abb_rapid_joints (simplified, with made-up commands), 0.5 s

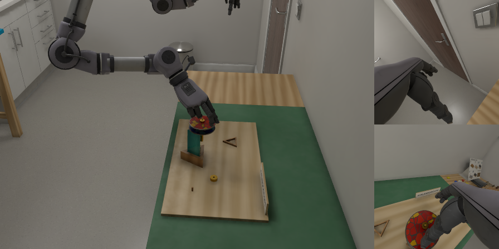R joints -32 22 117 -18 -58 89, 329 -417 220, 28 13 -95, 49 -87 3, 96, tips 15 -12 123, 25 101 126, 5 97 126, -11 40 66, -27 37 59. L joints 26 8 83 -25 -85 57, 584 422 336, 7 2 -100, -48 -87 -5, 96, tips 15 12 123, 26 -105 124, 5 -106 125, -16 -106 122, -40 -102 103. Torso joints 711. Base. Camera 177 -1472 862, 8 84 -54, 100 -9 0
T_ROB_R: MoveAbsJ [-31.9,21.8,116.7,-17.6,-58.2,88.7], v10, fine, tool0;
T_ROB_R: g_MoveTo 96.0;
T_ROB_R: Set_thumb [15.2,-12.0,123.0];
T_ROB_R: Set_index [25.5,101.2,125.8];
T_ROB_R: Set_middle [5.0,96.8,125.9];
T_ROB_R: Set_ring [-11.3,40.2,65.7];
T_ROB_R: Set_little [-27.0,37.4,59.5];
T_ROB_L: MoveAbsJ [26.1,8.2,82.8,-24.7,-84.9,56.8], v10, fine, tool0;
T_ROB_L: g_MoveTo 96.0;
T_ROB_L: Set_thumb [15.0,12.0,123.1];
T_ROB_L: Set_index [25.9,-105.4,124.4];
T_ROB_L: Set_middle [5.0,-106.2,125.3];
T_ROB_L: Set_ring [-16.1,-106.3,121.7];
T_ROB_L: Set_little [-39.7,-102.0,103.2];
Set_torso [711.2];
Set_base [0.0,0.0,0.0];

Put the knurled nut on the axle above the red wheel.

T_ROB_R: MoveAbsJ [-33.0,27.1,115.9,-14.0,-55.8,88.3], v50, fine, tool0;
T_ROB_R: g_MoveTo 88.5;
T_ROB_R: Set_thumb [15.2,-5.3,125.1];
T_ROB_R: Set_index [25.0,97.3,125.8];
T_ROB_R: Set_middle [5.0,95.1,125.6];
T_ROB_R: Set_ring [-11.6,40.3,64.9];
T_ROB_R: Set_little [-27.3,37.6,59.3];
T_ROB_L: MoveAbsJ [26.1,8.1,82.8,-24.7,-84.9,56.8], v10, fine, tool0;
Set_base [0.0,-0.1,0.0];
